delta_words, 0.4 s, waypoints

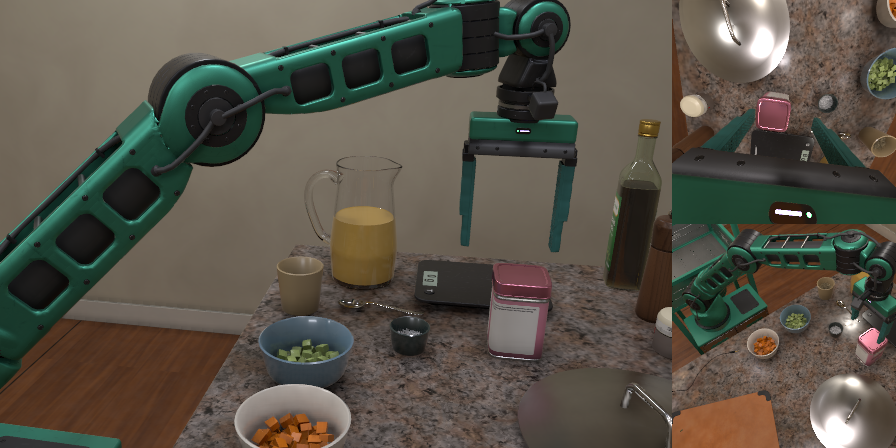R 238 318 831, 0 100 0, -99 0 16, 106. Camera 491, 0 34 94, 100 -1 0

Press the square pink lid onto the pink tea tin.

R left 38 up 28 near 15 tipaway 0
